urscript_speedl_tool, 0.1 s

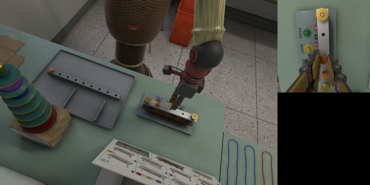R 221 605 339, 0 100 0, -32 1 -95, 16. Base. Camera 743, 11 84 53, 99 -13 0

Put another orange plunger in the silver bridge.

speedl(in_tool([-0.003, 0.003, 0.010, 0.00, 0.00, 0.00]), a=5)
rq_move(255)
set_base([0.000, 0.000, 0.00])
